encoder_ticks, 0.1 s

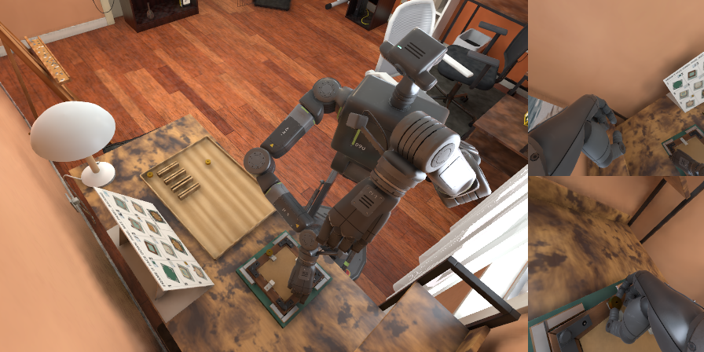R joints 62 16 -87 88 30 -63 62, 499 36 49, 0 1 -100, 94 35 0, 9, tips 17 30 106, 17 64 108, 6 43 69, -10 40 61, -21 39 55. L joints 121 -1 -56 33 65 -98 18, 581 35 621, 0 0 -100, -97 25 0, 6, tips 17 -32 106, 18 -62 108, 6 -43 74, -10 -41 66, -22 -39 59. Torso joints 319. Base. Camera 893 35 1145, -53 -27 -81, -56 82 8
2756,2235,1059,3052,2389,1335,2749,9,17,30,106,17,64,108,6,43,69,-10,40,61,-21,39,55,3430,2037,1414,2420,2784,930,2250,6,17,-32,106,18,-62,108,6,-43,74,-10,-41,66,-22,-39,59,319,0,0,2048

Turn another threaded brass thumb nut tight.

2756,2235,1059,3052,2388,1335,2749,0,19,46,98,22,46,98,6,43,66,-10,40,58,-20,40,54,3430,2037,1414,2420,2784,930,2250,6,17,-32,107,17,-62,108,6,-43,74,-10,-41,66,-21,-39,59,319,0,0,2048
